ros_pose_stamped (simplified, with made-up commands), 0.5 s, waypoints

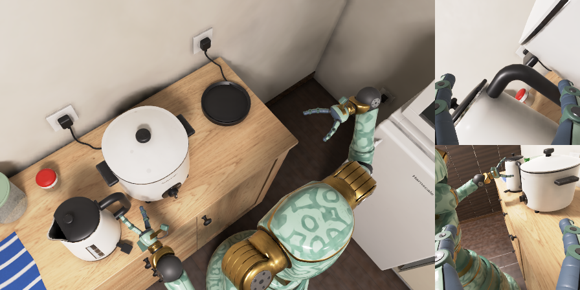R 230 -235 254, 18 97 -16, 97 -20 -11, 83, tips 0 -50 96, 0 49 97. L 342 307 182, 98 0 19, 16 -56 -82, 83, tips 0 50 96, 0 -49 97. Camera 28 321 1145, 32 -30 -90, -61 -79 5
right_pose: {position: {x: 0.2297, y: -0.2352, z: 0.2544}, orientation: {x: -0.614, y: -0.453, z: -0.474, w: 0.439}}
right_gripper: {position: 0.0832}
right_thumb: {thumb_x: 0.0000, thumb_y: -0.0495, thumb_z: 0.0964}
right_index: {index_x: 0.0000, index_y: 0.0490, index_z: 0.0969}
left_pose: {position: {x: 0.3424, y: 0.3065, z: 0.1818}, orientation: {x: -0.562, y: 0.301, z: -0.680, w: 0.363}}
left_gripper: {position: 0.0832}
left_thumb: {thumb_x: 0.0000, thumb_y: 0.0497, thumb_z: 0.0964}
left_index: {index_x: 0.0000, index_y: -0.0493, index_z: 0.0967}

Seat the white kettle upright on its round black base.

right_pose: {position: {x: 0.2299, y: -0.2363, z: 0.2541}, orientation: {x: -0.614, y: -0.453, z: -0.474, w: 0.439}}
left_pose: {position: {x: 0.3529, y: 0.3050, z: 0.1255}, orientation: {x: -0.682, y: 0.178, z: -0.628, w: 0.331}}
